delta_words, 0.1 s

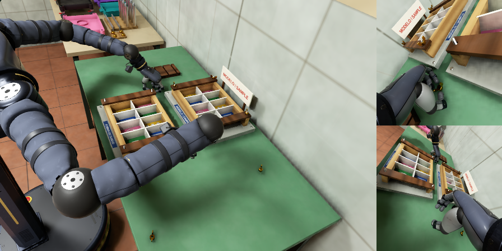R 69 628 562, 0 100 0, -2 0 100, 30, tips 15 24 125, 24 69 125, 6 69 125, -10 40 66, -22 39 60. L -108 803 1087, 1 100 0, -99 1 13, 14, tips 17 -27 107, 17 -67 108, 6 -43 74, -10 -40 66, -22 -39 59. Base. Camera 801, 6 68 73, 100 -9 0

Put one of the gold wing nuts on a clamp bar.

R right 0 open 1t500499500i500500500m500500500r500500499l500500500 L down 4 close 1t500500500i500500500m500500500r500500500l500500500 B500500500
